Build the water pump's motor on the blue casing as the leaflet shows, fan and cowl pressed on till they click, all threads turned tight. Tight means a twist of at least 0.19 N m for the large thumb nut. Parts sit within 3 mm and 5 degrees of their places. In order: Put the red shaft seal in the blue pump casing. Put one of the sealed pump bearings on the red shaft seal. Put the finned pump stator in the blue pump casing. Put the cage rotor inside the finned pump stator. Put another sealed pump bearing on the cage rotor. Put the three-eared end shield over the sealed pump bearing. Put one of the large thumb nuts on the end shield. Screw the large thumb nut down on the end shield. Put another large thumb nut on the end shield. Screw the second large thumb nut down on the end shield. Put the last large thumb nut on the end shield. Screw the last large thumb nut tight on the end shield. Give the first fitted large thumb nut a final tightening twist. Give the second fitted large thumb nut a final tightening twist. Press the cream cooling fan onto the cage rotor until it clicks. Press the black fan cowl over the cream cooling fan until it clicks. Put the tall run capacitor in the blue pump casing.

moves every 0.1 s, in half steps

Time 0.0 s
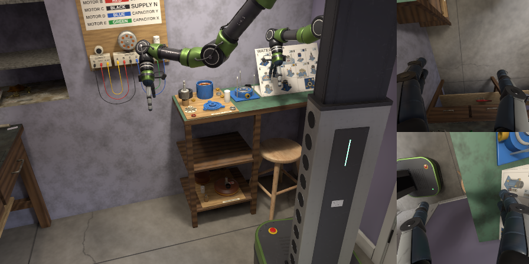C529 R602662676500600500492500600126t500425646i512574647m488574647e643581622 L438652596500600500508500400126t500575645i512426647m488426647e516593576

R504498497 L504498497
B501501502
B503503508
B507505516
B511507524
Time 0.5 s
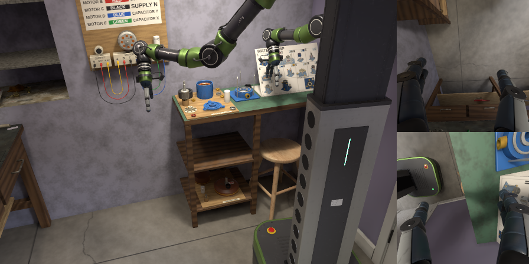C529 R596662677500600500489500599126t500425646i512574647m488574647e639581624 L435652591500600500511500401126t500575645i512426647m488426647e513593575

L498500500 B514510531
B517513539
B520516546
B523518552
B525520558
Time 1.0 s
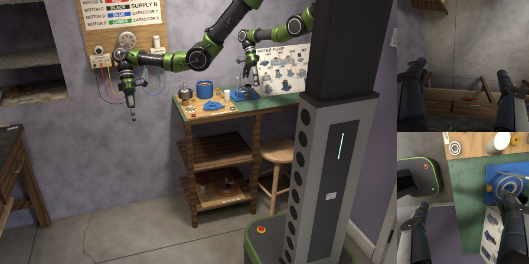C529 R563662680500600500472500596126t500425646i512574647m488574647e617581634 L419652569500600500528500404126t500575645i512426647m488426647e500593566

B527522564
B529524569
B531525573
B532527576
B534528579
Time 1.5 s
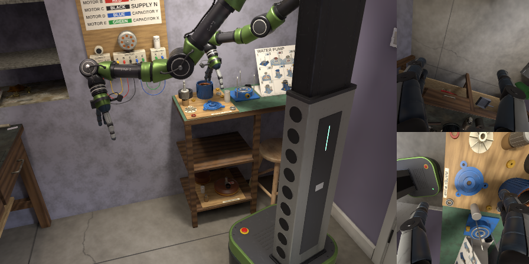C529 R511662673500600500447500585126t500425646i512574647m488574647e576581642 L402652526500600500553500415126t500575645i512426647m488426647e481593546

B534529582
B535529583
B535529583
B535529583
B534529582
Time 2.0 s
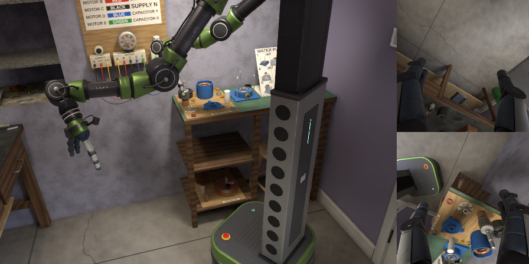C529 R455662647500600500424500564126t500425646i512574647m488574647e527581638 L397652474500600500576500436126t500575645i512426647m488426647e466593518

B533528580
B532527577
R506496499 B531525573
B530524569
B528522565
